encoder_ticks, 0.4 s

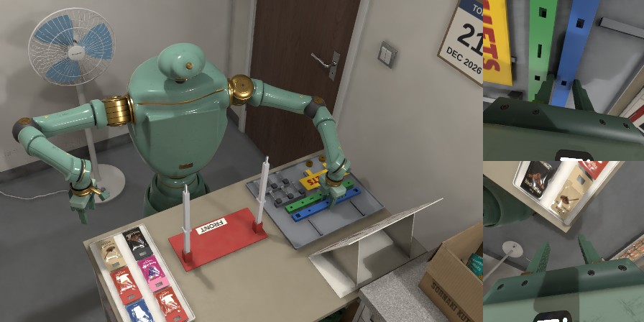R joints 135 83 -119 118 -121 114 -64, 398 -408 175, 0 1 -100, 87 -49 0, 55. L joints 67 71 -66 85 110 -97 -38, 483 492 23, 1 -1 -100, 98 17 1, 37. Torso joints 278. Base. Camera 1577 -382 1543, -65 29 -70, 34 94 7
3587,2988,695,3389,676,3343,1325,55,2814,2851,1295,3010,3303,939,1617,37,278,0,0,2048

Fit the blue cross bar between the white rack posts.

3587,2988,694,3389,676,3343,1325,55,2807,2847,1294,3005,3295,951,1611,37,278,0,0,2048
